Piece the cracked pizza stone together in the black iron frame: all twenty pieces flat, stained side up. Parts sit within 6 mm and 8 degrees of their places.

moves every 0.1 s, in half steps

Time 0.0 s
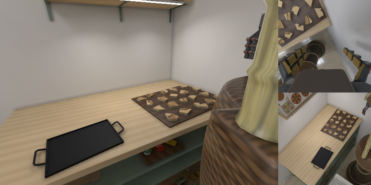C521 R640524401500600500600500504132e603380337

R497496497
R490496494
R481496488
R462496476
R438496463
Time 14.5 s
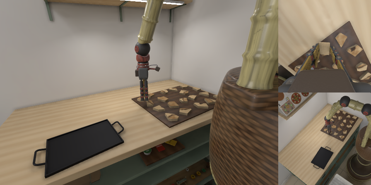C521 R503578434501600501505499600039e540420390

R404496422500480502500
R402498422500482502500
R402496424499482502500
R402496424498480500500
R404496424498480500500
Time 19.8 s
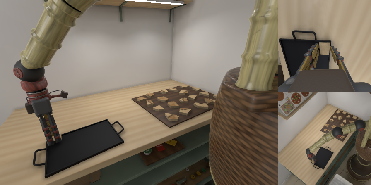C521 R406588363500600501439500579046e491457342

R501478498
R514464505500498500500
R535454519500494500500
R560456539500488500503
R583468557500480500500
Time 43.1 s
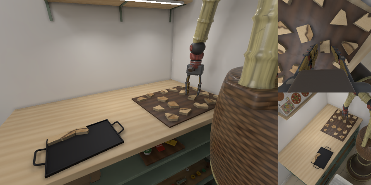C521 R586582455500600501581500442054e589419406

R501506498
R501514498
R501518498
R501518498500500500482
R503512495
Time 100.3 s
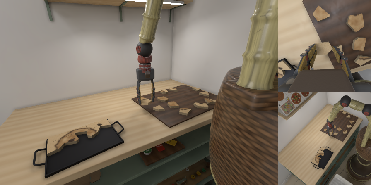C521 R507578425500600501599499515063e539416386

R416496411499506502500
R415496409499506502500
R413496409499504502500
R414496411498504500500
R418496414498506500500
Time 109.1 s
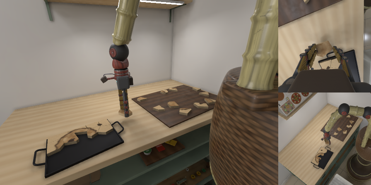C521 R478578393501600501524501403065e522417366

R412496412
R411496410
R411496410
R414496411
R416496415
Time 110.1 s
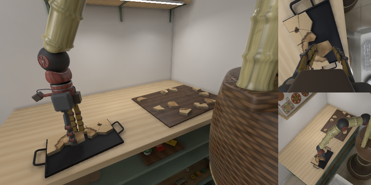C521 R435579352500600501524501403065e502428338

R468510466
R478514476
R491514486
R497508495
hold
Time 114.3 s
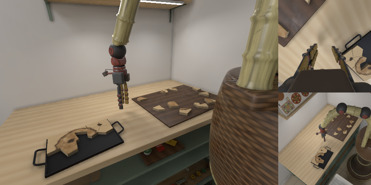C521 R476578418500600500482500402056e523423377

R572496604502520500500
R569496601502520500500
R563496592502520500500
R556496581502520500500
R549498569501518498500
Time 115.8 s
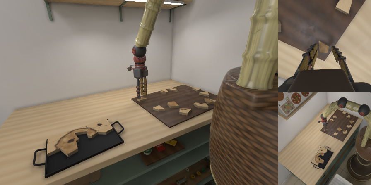C521 R501582454500600500453500412056e539431399

R500514502
R502520500
R502518500502500501482
R501508498502500501500
R503500497
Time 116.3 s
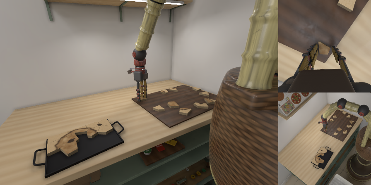C521 R500587455500600501453501412053e538434400

R503498497
hold
hold
R501484498
R499472494500498500500
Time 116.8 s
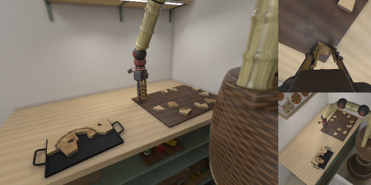C521 R500585455500600501453501412043e538434400

R485458479500486500500
R469456454500470500500
R448466426500446500500
R433482405500426498500
R425492398500418498500
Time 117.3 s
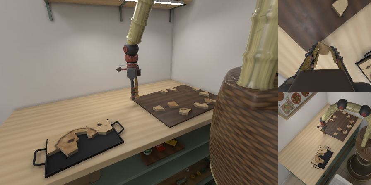C521 R487578437500600502498502400043e532426390

R425494398498416500500
R425494400498416500500
R427496398498416500500
R426496396498416500500
R425496396499416502500
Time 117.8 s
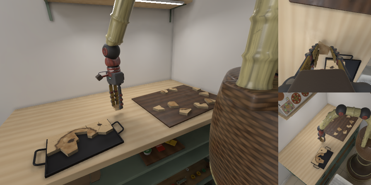C521 R466578410500600502570501429043e519424373

R425496398499416502500
R427498398498416500500
R428496402498416500500
R431496407498416500500
R438496418498416500500
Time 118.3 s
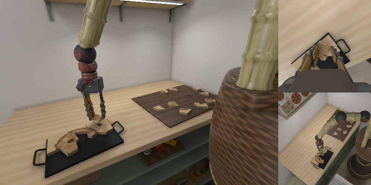C521 R446578383500600501600500501043e508426357

R446498426499416502500
R454502437499416502500
R463504449499420502500
R472510461500438500500
R482514474500460500500
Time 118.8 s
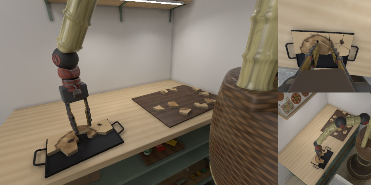C521 R435580369500600501577499564043e502431348

R491514486500480502500
R499510494
R501502498
hold
hold
hold
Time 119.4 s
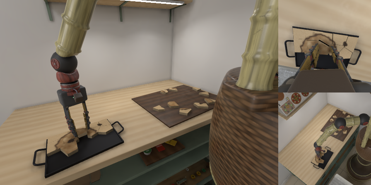C521 R434583368499600501573500568043e501433347

hold
hold
R502498500
R501502498
R501506498500502500500
R503508497
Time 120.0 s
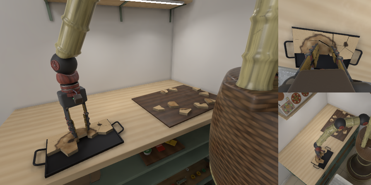C521 R434584368499600501574500568043e500435347

R504506499500500500500
R502504501
R502502501
R502500500
R501498498
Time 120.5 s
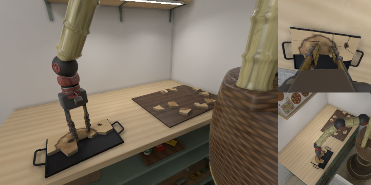C521 R434586369499600500574500568043e500436347

hold
hold
R501498498500500500510
R502498500500500500506
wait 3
R503496497
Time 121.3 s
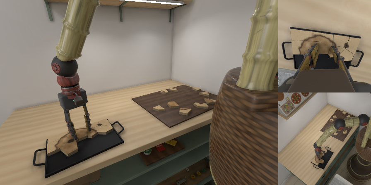C521 R434586369500600500573500568052e500437348

R503490497
R503478497
R517468502500496500500
R542462511500490500500
R571466522500480500518
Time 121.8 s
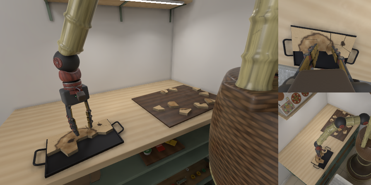C521 R438581370499600501571500570050e503430348

R598474533500470500500
R613488537500462498500
R618494538500460498500
R617496536501458498500
R617496536502458500500
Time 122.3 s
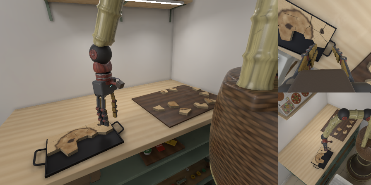C521 R467578380499600500543500590064e516418356

R617498536501460498500
R617498536501460498500
R616498539500458498500
R616496539500458498500
R618498538501458498500
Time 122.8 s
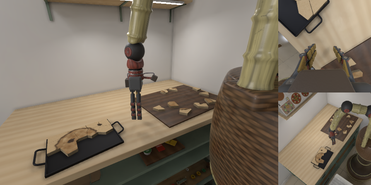C521 R498578391499600500505500600068e530411367

R617498536501460498500
R617498536501460498500
R616496539502458500500
R615496537502458500500
R609496534501460498500
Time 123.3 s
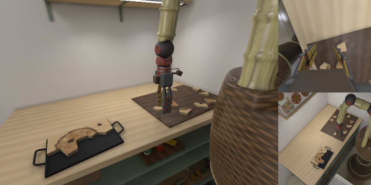C521 R530578401499600500466499594068e548408379

R602498532501460498500
R591498528501458498500
R578500525500458498500
R567502521500460498500
R554506518501466498500
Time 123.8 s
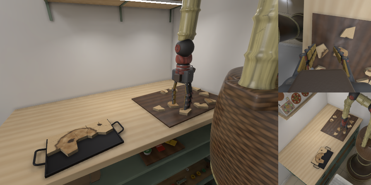C521 R553578409499600500433500574068e563407388

R540508513501476498500
R527510508502486500500
R511510504
R504508499
hold
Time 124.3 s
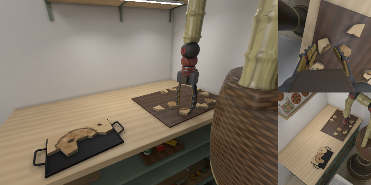C521 R559581411500600501425499566068e566410391

R502498500500500500500
hold
hold
hold
R501506496
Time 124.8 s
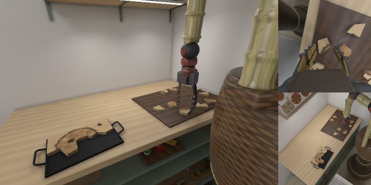C521 R559582411500600501425499566068e566410391

R501514496
R501518498
R500516500500500500482
R501510498
R501502498
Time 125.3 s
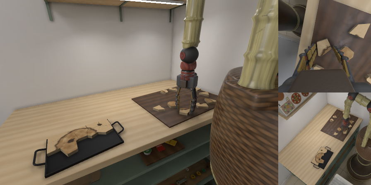C521 R559586411500600500425500566068e565414394

R501498498
hold
hold
hold
hold
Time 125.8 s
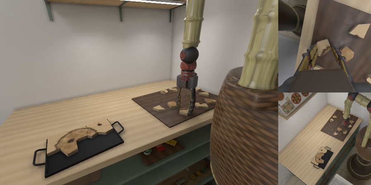C521 R559587411500600500425500566055e565414394

hold
R501498498500500500494
hold
Re490498529
Re490498529
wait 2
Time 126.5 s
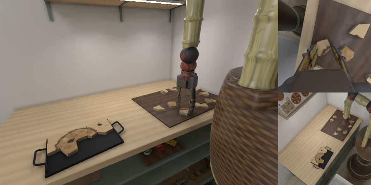C521 R559587411500600500425500566055e565414395

R502486500
R499472496
R478460487
R452458472500504500500
R420468457500508500500
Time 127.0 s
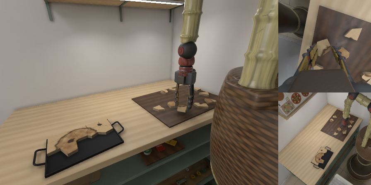C521 R554580408500600501426500567055e562408389

R399482444500510500500
R387492438500512502500
R385494438499512502500
R387496438499512502500
R389498438499512502500
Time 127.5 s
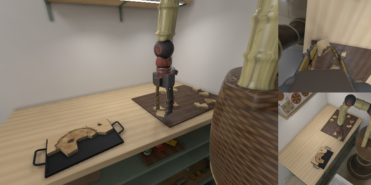C521 R523577393501600501433500575055e541407373

R389498438499512502500
R385496438499512502500
R385496438499512502500
R387498436499512502500
R385496438499512502500
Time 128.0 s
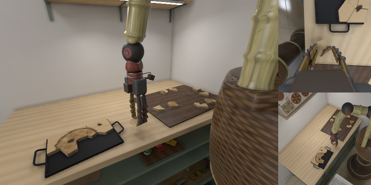C521 R492578376501600501442499582055e524410357

R385496438499512502500
R385496438499514502500
R387498438499514502500
R387498438499512502500
R387496438499512502500
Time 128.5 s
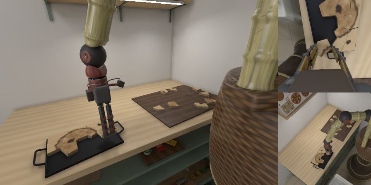C521 R461578360501600501453499588055e511417343

R390496441499512502500
R397496444499512502500
R408498450499512502500
R418498455499512504500
R432502463499512504500
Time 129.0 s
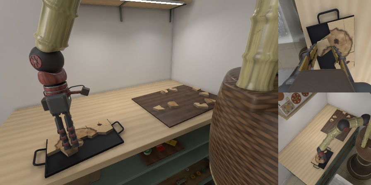C521 R433578346500600501463499593055e501428334

R443504468500512502500
R458510477500508502500
R476510485499504502500
R492504494499502502500
hold
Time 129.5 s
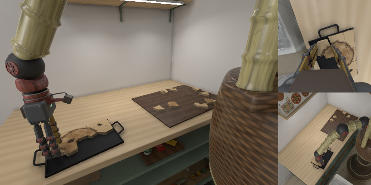C521 R423581341499600500470499595055e496435331

Re482508500
R503496497
hold
R501498498
R500502498
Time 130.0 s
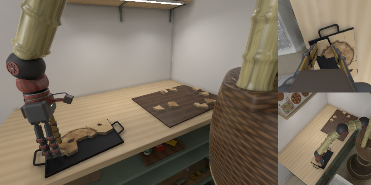C521 R423581341499600500470499595055e496434331

R499510496501500498500
R499512496
R499510496
R501506498500500502500
R504504499
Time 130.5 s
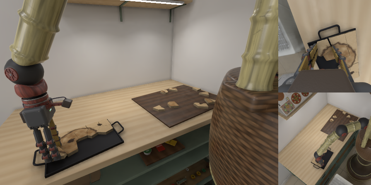C521 R422584340500600501470499595055e494438330

R503504503
R501504506
R501504504
R502502500
hold
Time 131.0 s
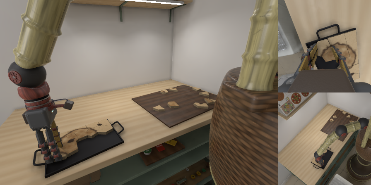C521 R422586342500600501470499595055e494439331

R503498497
hold
hold
R503498497500500500510
R503498497500500500506
hold
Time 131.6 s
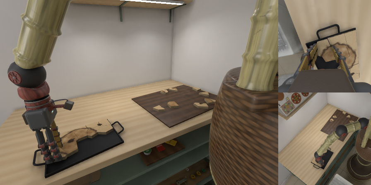C521 R422586341499600501470498595057e494439331

hold
hold
hold
R502490500
R502478500
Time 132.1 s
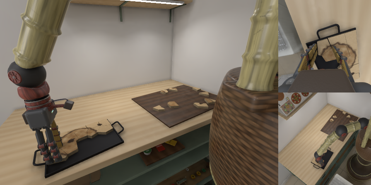C521 R423586341500600501470499595061e494439331

R516466507
R538460524500502500500
R566466544500504500511
R591478563500506498500
R603488572500506498500
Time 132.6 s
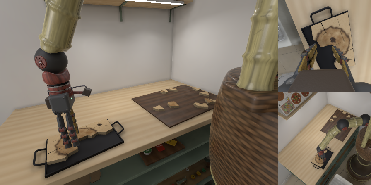C521 R438579353500600501473499596064e501427337

R606494574500506500500
R605496572500506500500
R605496570500506498500
R605496572501506498500
R607498574501506498500
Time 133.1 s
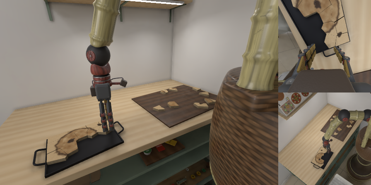C521 R467578373499600500478499598072e513417351

R607498574501506498500
R606496574501506498500
R605496572502506500500
R605498572502506500500
R606498574501506498500
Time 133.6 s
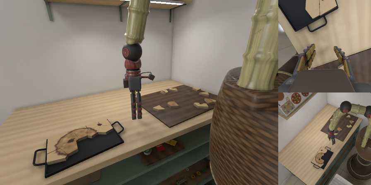C521 R495578393499600500484499599072e527412367

R606496574501506498500
R606496574501506498500
R606496574501506498500
R603496572501506498500
R598496570502506500500
